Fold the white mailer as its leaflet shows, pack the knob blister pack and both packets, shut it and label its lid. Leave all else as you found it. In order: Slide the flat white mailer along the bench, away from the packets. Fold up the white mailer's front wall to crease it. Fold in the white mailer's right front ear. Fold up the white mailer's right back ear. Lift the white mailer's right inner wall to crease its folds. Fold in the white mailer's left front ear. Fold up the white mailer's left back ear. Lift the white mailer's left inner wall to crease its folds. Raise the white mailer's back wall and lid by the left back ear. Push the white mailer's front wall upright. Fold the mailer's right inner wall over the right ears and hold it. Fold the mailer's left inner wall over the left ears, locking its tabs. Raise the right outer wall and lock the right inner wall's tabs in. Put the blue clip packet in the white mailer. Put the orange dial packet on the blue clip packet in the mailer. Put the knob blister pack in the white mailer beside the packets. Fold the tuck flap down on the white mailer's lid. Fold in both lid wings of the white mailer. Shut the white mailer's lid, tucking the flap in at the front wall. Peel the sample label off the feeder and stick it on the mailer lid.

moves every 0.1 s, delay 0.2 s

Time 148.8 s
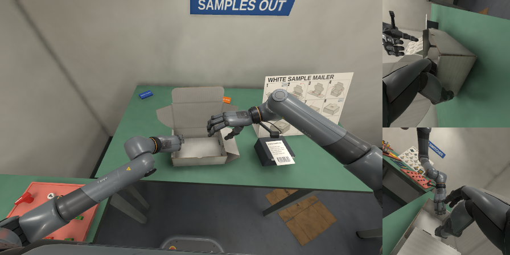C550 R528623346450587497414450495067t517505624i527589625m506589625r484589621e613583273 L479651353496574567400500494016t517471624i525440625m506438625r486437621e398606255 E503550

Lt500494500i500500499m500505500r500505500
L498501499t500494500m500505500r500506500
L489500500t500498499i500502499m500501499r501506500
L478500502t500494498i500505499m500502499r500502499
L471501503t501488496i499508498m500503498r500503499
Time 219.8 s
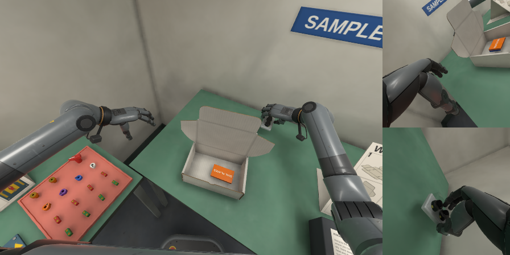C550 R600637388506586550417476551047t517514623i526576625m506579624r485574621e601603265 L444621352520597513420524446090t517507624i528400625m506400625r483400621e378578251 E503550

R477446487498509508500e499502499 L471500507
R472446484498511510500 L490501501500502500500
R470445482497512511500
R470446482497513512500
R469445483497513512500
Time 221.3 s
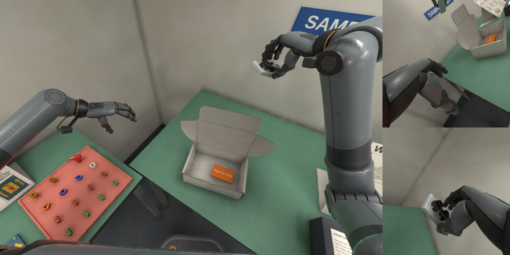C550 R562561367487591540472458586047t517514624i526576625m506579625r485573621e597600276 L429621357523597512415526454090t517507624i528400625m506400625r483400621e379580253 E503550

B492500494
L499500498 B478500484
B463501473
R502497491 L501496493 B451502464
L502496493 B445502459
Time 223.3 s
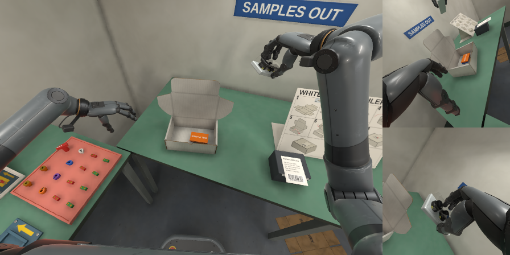C550 R563561370487591541472457586047t517514624i526576625m506579625r485574621e596599280 L429620359523597513415526454090t517507624i528400625m506400625r483400621e380580258 E503550

R483509483501496498500
R468519471501492496500
R461525467501489496500
R459526469502488496500
R459529474502487495500
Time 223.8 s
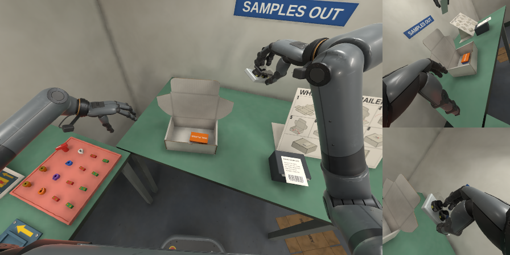C550 R556565363488591540466458584047t517514624i526576625m506579625r485574621e596603275 L429621359523597512415526454090t517507624i528400625m506400625r483400621e380580258 E503550

R460532480501486494500
R460536488501485494500
R458540494502483494500
R458541498502482493500
R458541499502482493500
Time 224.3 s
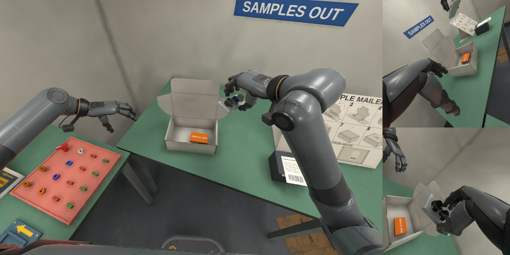C550 R532584351487591540439460569047t517514624i526576625m506579625r485574621e593611263 L429621359523597512415526454090t517507624i528400625m506400625r483400621e380580258 E503550

R458542500503482493500
R459541501503482493500e491503506
R461539506502483493500
R463536513502485494500
R465534523502486495500
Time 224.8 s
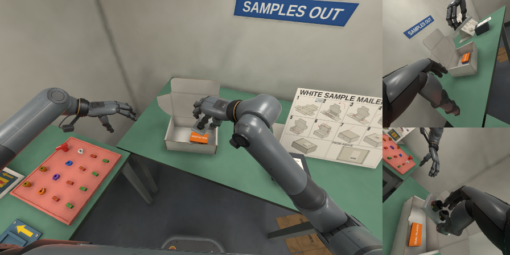C550 R509607350486591540415468543047t517514624i526576625m506579625r485573621e589612266 L429621359523597512415526454090t517507624i528400625m506400625r483400621e380580258 E503550

R467531532502487495500
R469528539502487495500
R472525539502488496500
R483514526501493498500
hold
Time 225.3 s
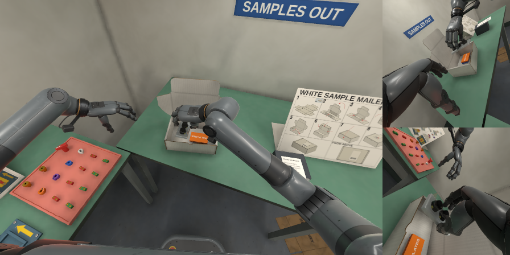C550 R491624365485591539405477519047t517514624i526576625m506579625r485573621e579606284 L429621359523597512415526454090t517507624i528400625m506400625r483400621e380580258 E503550

R501499501
hold
hold
hold
R500500502
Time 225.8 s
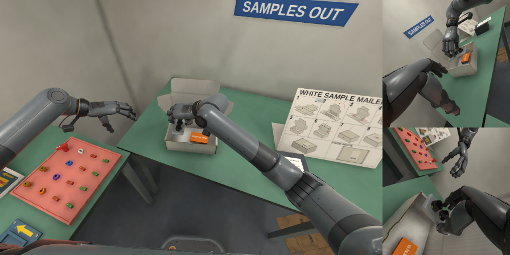C550 R488627370485591539404478515047t517514624i526576625m506579625r485573621e578605286 L429620359523597512415526454090t517507624i528400625m506400625r483400621e380580258 E503550

R500499502
hold
hold
hold
R502519503500501500500
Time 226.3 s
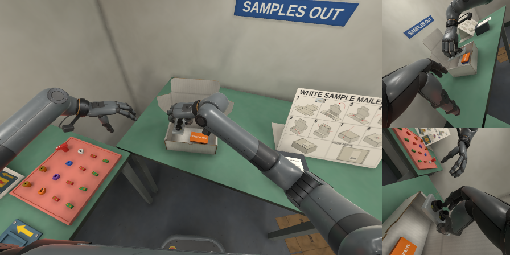C550 R488627370485591539404478515047t517514624i526576625m506579625r485573621e577605286 L429621359523597512415526454090t517507624i528400625m506400625r483400621e380580258 E503550

R504538505
R503545503
R501540501
R500533499
R500527499
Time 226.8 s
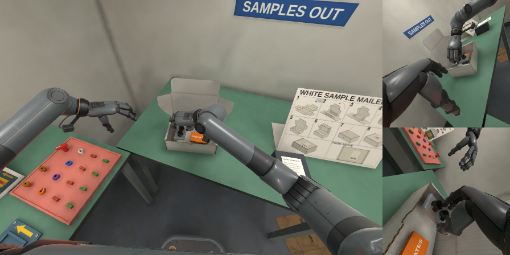C550 R489644372485591539404478516047t517514624i526576625m506579625r485573621e576608283 L429621359523597512415526454090t517507624i528400625m506400625r483400621e380580258 E503550

R501522500
R501518500
R500510500
hold
hold
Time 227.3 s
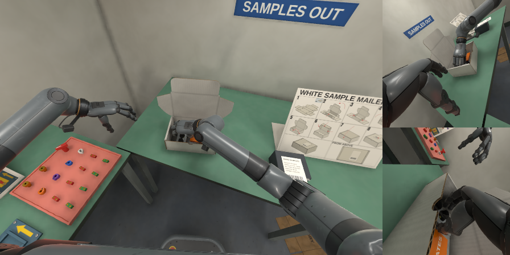C550 R489654372485591539404477515047t517514624i526576625m506579625r485574621e574609282 L429621359523597512415526454090t517507624i528400625m506400625r483400621e380580258 E503550

hold
Rt500507499i500497500
Rt500502500i500499500m500499500r500499500
Rt500499500i500501500m500501500r500501500
Rt500499500i500501500m500502500r500502500
Rt500498500i500502500m500502500r500503500
Rt500497500i500502500m500502500r500503500
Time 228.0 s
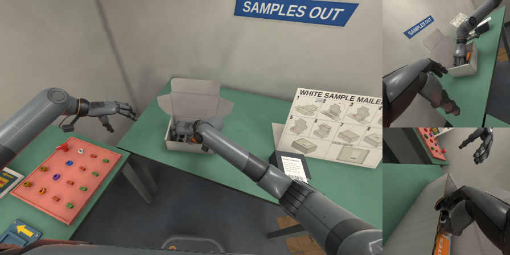C550 R489655372485591539404478515049t517513624i526578625m506580625r485575621e574609282 L429621359523597512415526454090t517507624i528400625m506400625r483400621e380580258 E503550

R501501500500500500500t500494500i501506500m500504500r499507500
Rr499508500
Rm500502500
R500500500
Rt501498500
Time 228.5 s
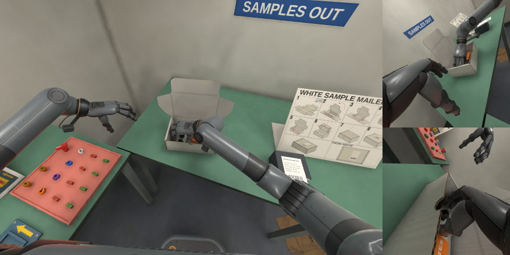C550 R489655372486591539404478516059t516509624i527584625m506584625r484584621e574609282 L429621359523597512415526454090t517507624i528400625m506400625r483400621e380580258 E503550

hold
Rt501499499
hold
R500497500
R500480500
R500461500t500501501e504497503
R500451500
R500452500
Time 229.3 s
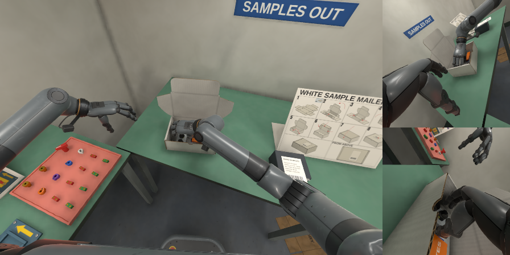C550 R489649372485591539404478516060t517507623i527584625m506584625r484585621e575609282 L429621359523597512415526454090t517507624i528400625m506400625r483400621e380580258 E503550

R500452500t500501500
R500454501
R500472500
R500490500
hold
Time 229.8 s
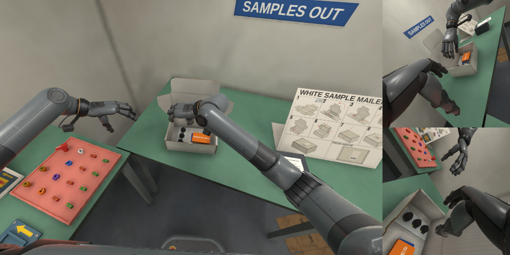C550 R489624372485591540404478515059t517509624i527584625m506584625r484585621e578604287 L429621359523597512415526454090t517507624i528400625m506400625r483400621e380580258 E503550

hold
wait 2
R500500499
hold
R500501499
hold
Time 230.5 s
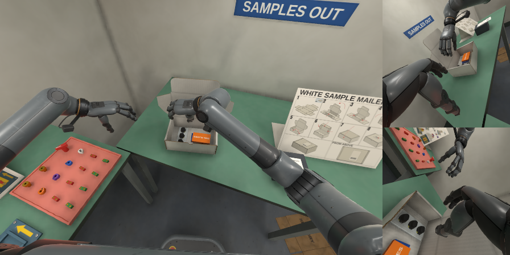C550 R489623372485591539404478516059t517509624i527584625m506584625r484585621e578604287 L429621359523597512415526454090t517507624i528400625m506400625r483400621e380580258 E503550

hold
hold
R521501491500499498500 L525500499501493500500
R543502483501498495500 L551500497501486499500
R554503479501498494500 L564499494501484499500
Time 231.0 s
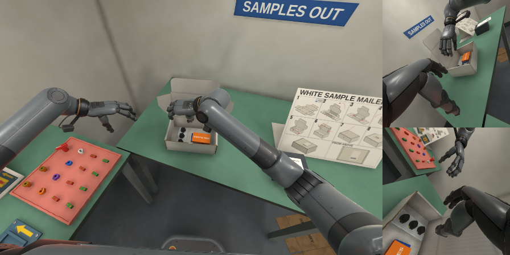C550 R492624370486591539403479515059t517509624i527584625m506584625r484585621e581604285 L433621359522596514417526450090t517507624i528400625m506400625r483400621e381580257 E503550

R554502478501498495500 L565498494502484499500e507515502
R552504479500497495500 L565499495503484498500e519536504
R550504480500497494500 L564500495503484497500e532552507
R551503480500498494500 L563499496503483497500e544558509
R549503480501498494500 L564498496502483498500e554556511
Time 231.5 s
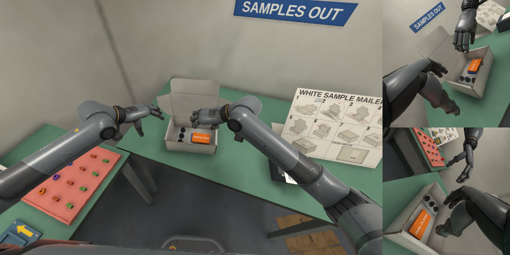C550 R520626359494591541401489510059t517509624i527584625m506584625r484585621e601601272 L466621357519596522436530429090t517507624i528400625m506400625r483400621e387593259 E503550

R531502487 L564498495502484499500e560548513
R511501496 L560499495502485499500e558537512
L537499497502490499500
L512499500
L499500500
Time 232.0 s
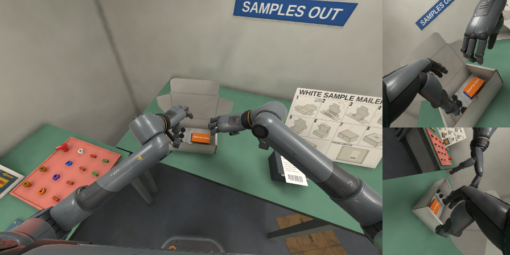C550 R533627354497591542401493508059t517509624i527584625m506584625r484585621e608598263 L495620356515594530458534416090t517507624i528400625m506400625r483400621e414615265 E503550

hold
hold
R501500500
R501500500 L500500502
R502500500 L500500502
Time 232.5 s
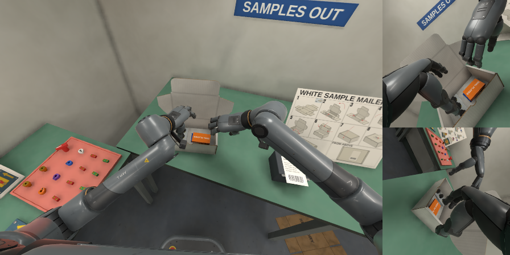C550 R533627354498591542401494508059t517509624i527584625m506584625r484585621e609598263 L495620356515594531459534416090t517507624i528400625m506400625r483400621e414615265 E503550

hold
hold
R500500500
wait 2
Lt500502500i500498500m500499500r501508500
Lt500504499i500496499m500497499r503535493
Lt500505499i501495499m500494500r504554472
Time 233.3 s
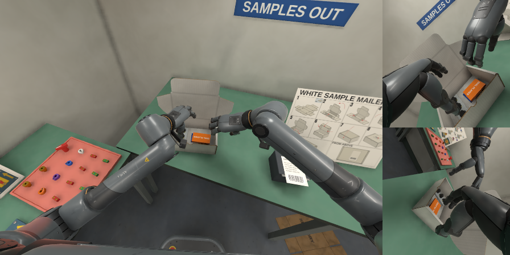C550 R534627354498591542401494508059t517509624i527584625m506584625r484585621e609597263 L495620356515594531458534416090t517507624i528400625m506400625r483400621e415615265 E503550

Lt500504499m500494500r503546453
Lm500496500r501523456
Li500497499
Lr500501491
Lr500500497
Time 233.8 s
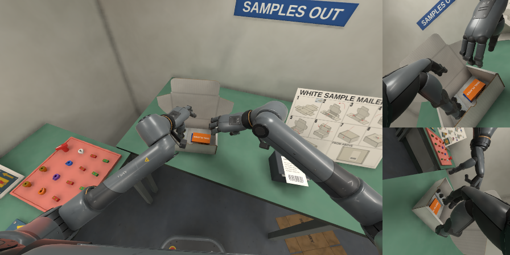C550 R534627354498591542401494508059t517509624i527584625m506584625r484585621e609597263 L495620356515594531458534416096t516512622i529396624m506393625r487459572e415615265 E503550

Ri500501500 Lr500500498
Rt499495501i501506501m500503501r501493498
Rt499487500i501514500m500511500r502473488
Rt500482499i501515500m500518500r503461470
Rt500484497i501514498m500518499r502466457
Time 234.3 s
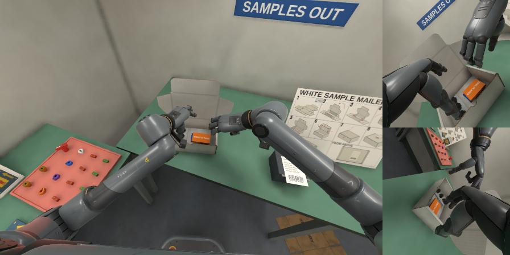C550 R534627354498591542401494508070t516503624i528591626m506589625r485573618e609598263 L495620356515594531458534416096t516513622i529394624m506393625r487459567e415615265 E503550

Ri501508498m500512499r501483460
hold
Rr500500491
Rr500500497
R497508504t501509502i499494501m500494500 L500486501t500495502i499505501m500506500
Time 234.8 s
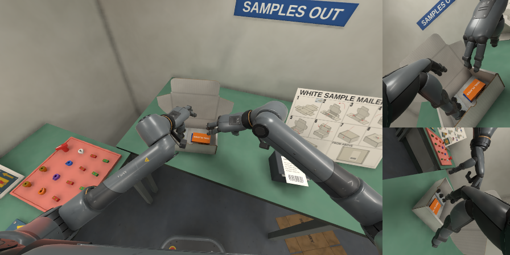C550 R534627354498591542401494508096t516487621i529605624m506607624r487540568e609598263 L495620356515594531458534416096t516513622i529394624m506393625r487460567e415615265 E503550

R492524512t501515502i499489501m500488500r500500499 L501461504501498499500t500489502i499511501m500511500
R491532514t500514502i499490500m500488500e484513507 L502444507501497499500t500489502i499511501m500512500
R494530508i499493499m500488500 L503439507501497500500t500489500i499512500m500512500
R498526502500500500500i499493499m500488500 L503439507501498500500t500490500i499511500m500512500
R500524499i499490499m500488500 L503438506501497500500t500491500i499511500m500512500
